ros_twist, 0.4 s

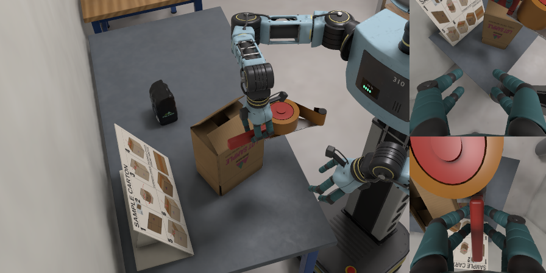R 451 -157 1165, 1 0 -100, 17 98 0, 15, tips 18 -17 130, 19 15 131, -19 15 130, -19 -17 130. L 434 90 1177, 21 -53 -82, -93 -37 0, 50, tips 19 33 131, 19 -33 131, -19 -33 131, -19 33 131. Base. Camera 1008 488 2192, -32 -55 -77, -81 58 -7

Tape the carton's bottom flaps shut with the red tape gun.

right_twist: {linear: {x: 0.001, y: 0.000, z: 0.001}, angular: {x: 0.00, y: 0.01, z: 0.00}}
right_gripper: {position: 0.001}
right_thumb: {thumb_x: 0.000, thumb_y: 0.000, thumb_z: 0.000}
right_index: {index_x: 0.000, index_y: 0.000, index_z: 0.000}
right_middle: {middle_x: 0.000, middle_y: 0.000, middle_z: 0.000}
right_ring: {ring_x: 0.000, ring_y: 0.000, ring_z: 0.000}
left_twist: {linear: {x: -0.001, y: -0.002, z: 0.000}, angular: {x: 0.00, y: 0.00, z: 0.00}}
left_gripper: {position: 0.050}
left_thumb: {thumb_x: 0.000, thumb_y: 0.000, thumb_z: 0.000}
left_index: {index_x: 0.000, index_y: 0.000, index_z: 0.000}
left_middle: {middle_x: 0.000, middle_y: 0.000, middle_z: 0.000}
left_ring: {ring_x: 0.000, ring_y: 0.000, ring_z: 0.000}
cmd_vel: {linear: {x: -0.095, y: -0.285}, angular: {z: 0.152}}
